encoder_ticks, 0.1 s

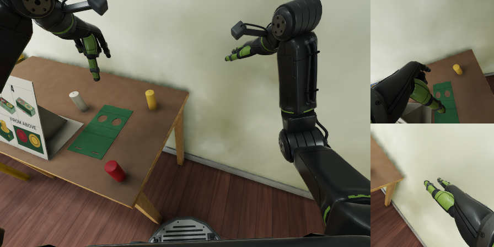R joints 55 18 -14 103 24 -115 20, 550 -215 260, 0 0 -100, 100 0 0, 48, tips 69 88 87, 34 145 95, 6 157 98, -23 145 97, -49 121 85. L joints 79 44 -47 104 60 -103 44, 527 224 317, 0 0 -100, -100 0 0, 72, tips 15 12 123, 15 -105 124, 6 -44 74, -10 -40 66, -21 -39 60. Torso joints 461. Base. Camera 100 -2 573, 62 -2 -79, -3 -100 0
2677,2257,1883,3222,2321,737,2271,48,69,88,87,34,145,95,6,157,98,-23,145,97,-49,121,85,2952,2546,1514,3237,2726,881,2554,72,15,12,123,15,-105,124,6,-44,74,-10,-40,66,-21,-39,60,461,0,0,2048

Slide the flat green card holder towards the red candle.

2654,2263,1882,3226,2329,759,2253,48,69,88,87,34,146,93,6,157,98,-23,148,93,-50,123,81,2944,2548,1513,3238,2721,888,2553,69,15,10,124,15,-100,126,7,-43,74,-10,-40,66,-21,-39,60,461,0,0,2048
